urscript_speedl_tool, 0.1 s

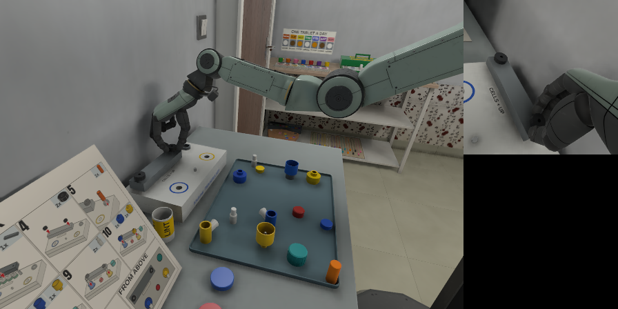R -164 384 736, 0 100 0, -98 0 -20, 19, tips 20 36 149, 31 74 150, 9 74 149, -14 52 67. Base. Camera 1291, 2 49 87, 100 -4 0

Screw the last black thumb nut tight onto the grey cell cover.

speedl(in_tool([0.001, -0.003, -0.003, 0.00, 0.00, 0.57]), a=5)
rq_move(244)
set_thumb([-0.003, -0.057, 0.015])
set_index([0.003, 0.013, 0.005])
set_middle([0.002, 0.024, 0.011])
set_ring([0.000, 0.000, 0.000])
set_base([0.000, 0.000, 0.00])
